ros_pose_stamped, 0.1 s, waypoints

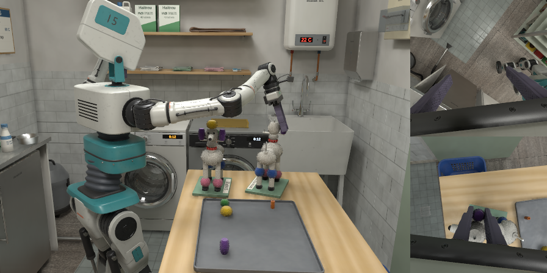R 599 -472 260, 16 -31 -94, -88 -48 1, 26. L 350 477 437, 0 0 -100, 0 -100 0, 128. Base. Camera -689 -1346 621, 66 71 -25, 73 -68 1
right_pose: {position: {x: 0.5991, y: -0.4724, z: 0.2604}, orientation: {x: 0.846, y: -0.504, z: 0.149, w: 0.093}}
right_gripper: {position: 0.0255}
left_pose: {position: {x: 0.3497, y: 0.4767, z: 0.4371}, orientation: {x: -1.000, y: 0.000, z: 0.000, w: 0.000}}
left_gripper: {position: 0.1280}
base: {forward: 0.0000, left: 0.0000, turn_left: 0.000}

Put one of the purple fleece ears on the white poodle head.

right_pose: {position: {x: 0.5989, y: -0.4734, z: 0.2605}, orientation: {x: 0.845, y: -0.507, z: 0.148, w: 0.091}}
right_gripper: {position: 0.0355}
left_pose: {position: {x: 0.3502, y: 0.4760, z: 0.4380}, orientation: {x: -1.000, y: 0.000, z: 0.000, w: 0.000}}
base: {forward: -0.0001, left: -0.0002, turn_left: 0.000}
